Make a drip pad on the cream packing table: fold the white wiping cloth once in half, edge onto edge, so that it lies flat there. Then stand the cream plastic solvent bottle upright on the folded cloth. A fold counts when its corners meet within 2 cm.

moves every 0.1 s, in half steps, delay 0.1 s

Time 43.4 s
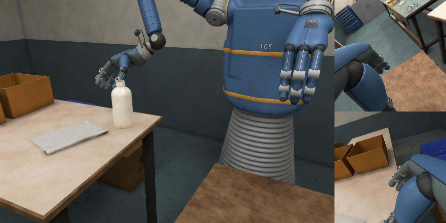C522 R429576536455568442425507566110t526507698i537643700m507643700r478644694e472447615 L597555436500600500550500587154t526517696i537333698m507332700r478331694e706424458

R576506485472470522500
R578506475470470522500
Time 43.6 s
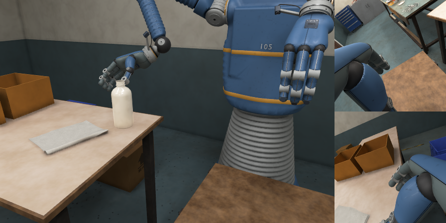C522 R435577536457561433419507559110t526507698i537643700m507643700r478644694e470452619 L597555435500600500550500587154t526517696i537333698m507332700r478331694e706424458

R579508471470468522500
R580508469470468522500
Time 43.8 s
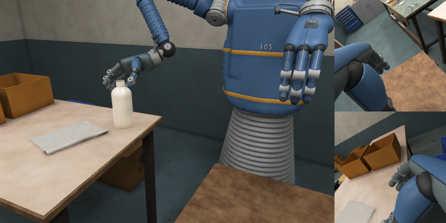C522 R441577534459552425414506551110t526507698i537643700m507643700r478644694e467458619 L597555435500600500550500587154t526517696i537333698m507332700r478331694e706424458

R575508472470468520500
R569508474473470518500
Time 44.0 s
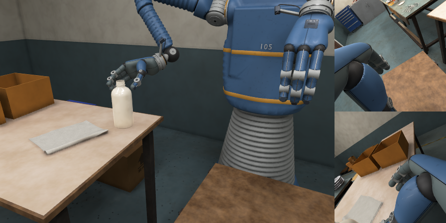C522 R447577531463544418410505543110t526507698i537643700m507643700r478644694e464466618 L597555435500600500550500587154t526517696i537333698m507332700r478331694e706424458

R558506477478474516500
R544506483484480511500
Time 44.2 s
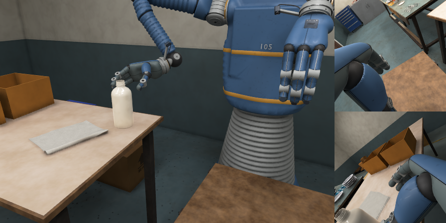C522 R454577528468535412406503535110t526507698i537643700m507643700r478644694e462473615 L597555435500600500550500587154t526517696i537333698m507332700r478331694e706424458

R529502489489488507500
hold
